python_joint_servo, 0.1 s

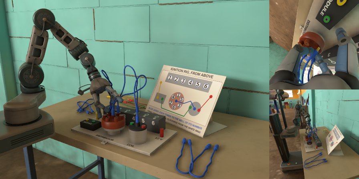R joints -44 70 11 135 34 16 -38, 395 -188 106, -3 -58 -82, 100 -5 -1, 9, tips 0 -13 156, 97 0 156, 0 15 156, -103 0 153. Torso joints 576. Base. Camera -398 -1075 529, 71 65 -27, 67 -74 -2
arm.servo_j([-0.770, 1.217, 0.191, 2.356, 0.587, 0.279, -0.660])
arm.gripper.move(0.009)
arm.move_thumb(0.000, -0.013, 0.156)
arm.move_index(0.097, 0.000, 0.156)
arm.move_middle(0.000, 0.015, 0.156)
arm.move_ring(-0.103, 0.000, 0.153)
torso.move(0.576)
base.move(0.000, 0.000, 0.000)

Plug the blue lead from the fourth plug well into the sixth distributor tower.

arm.servo_j([-0.767, 1.214, 0.214, 2.359, 0.582, 0.259, -0.646])
arm.gripper.move(0.000)
arm.move_thumb(0.000, 0.007, 0.143)
arm.move_middle(0.000, -0.018, 0.134)
arm.move_ring(-0.099, 0.000, 0.156)
